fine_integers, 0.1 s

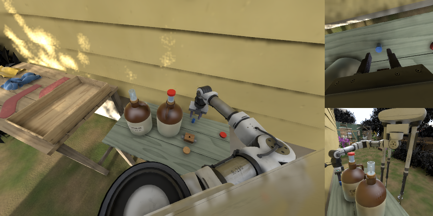R 616 -378 73, 0 0 -100, -58 -82 0, 44. Camera 245 -23 687, 63 -19 -75, -29 -96 0
61643,-37818,7277,-29937,9484,4,4444

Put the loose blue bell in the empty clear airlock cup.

61742,-37850,5377,-29946,9479,-9,4444
